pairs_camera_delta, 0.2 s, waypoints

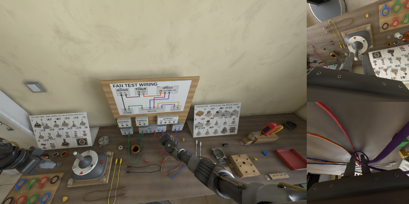R 206 414 808, 56 71 42, 26 -64 72, 17. L -469 277 459, 9 61 79, -91 -27 31, 28. Base. Camera 864, 0 -75 -67

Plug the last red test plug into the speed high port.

R: position x=+0 y=+1 z=+1 rotation rx=+0.1 ry=-0.1 rz=+0.1 grip=-17 | L: position x=+0 y=+0 z=+0 | base forward=+0 left=+0 turn_left=+0.0
